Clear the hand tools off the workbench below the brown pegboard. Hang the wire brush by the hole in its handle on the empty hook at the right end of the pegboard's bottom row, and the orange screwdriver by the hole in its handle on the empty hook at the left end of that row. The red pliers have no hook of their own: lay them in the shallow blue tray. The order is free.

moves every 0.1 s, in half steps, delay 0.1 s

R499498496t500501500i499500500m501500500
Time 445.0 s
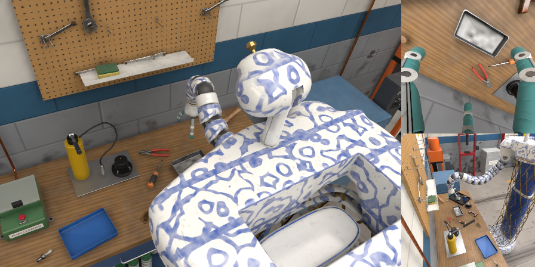C546 R512810569500600500414500450142t500418647i571541647m429541647e531747507

R492506500506498499500t500512500i490494500m510494500
R478518508515494495500e467526479
R457534520530486492500t500510499i491495499m509495499e445546457
R437546532545478488500t500507499i491495499m509495499
R423552538556470486500t500506500i490494500m510495500
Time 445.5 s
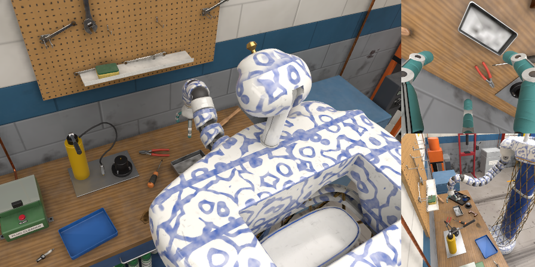C546 R507814572502599510416508446120t500432647i559534647m441534647e527751504

R415550540564464486500t500505500i490494500m510494500
R412546534565462488500t500506500i489494500m511494500
R415544526565460490500t500507500i490494500m510494500
R425540520564460494500t500508500i490494500m510494500
R432540513562458494500t500509500i490494500m510494500
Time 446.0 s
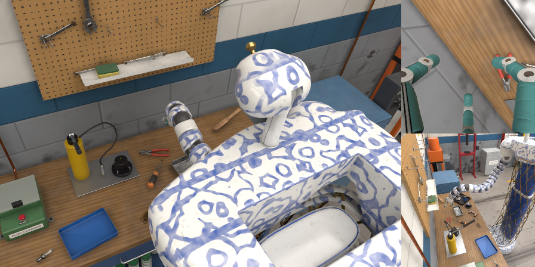C546 R490825582503585552434540437089t500442646i543525647m457525647e515766486

R439534509562458496500t500509500i490494500m510494500
R441534501560458495500t500509500i496498500m505497500
R444528497560458495500t500512500i496498500m504497500
R445528491560456495500t500512500i496498500m504498500
R449520490560454495500t500503500i495497499m505497499
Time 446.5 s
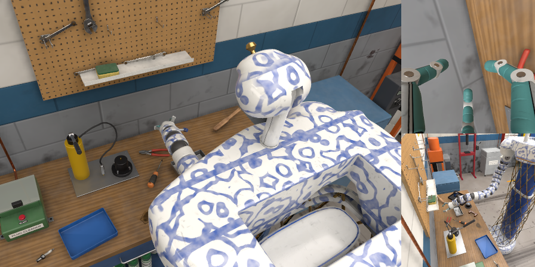C546 R477832584485557581455569443063t500458647i533519647m467519647e515785468

R453516489558452495500t500512497i481489494m519489494
R463512489550458495500t500506499i494496498m506497498
R475506491537468497500t500515496i486492495m513492495
R485502493527476499500t500497502i509506503m490506503
R487500493522480500500
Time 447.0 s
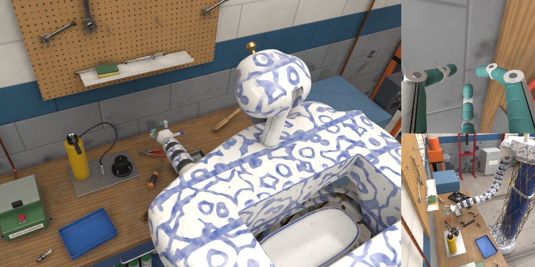C546 R468834583462528588473587460030t500473644i518511643m481511643e523801462

R485500493520480500500
R485500495519480498500
R483502493523474496500
R472504486531460496500i501500500
R469504480540446494500
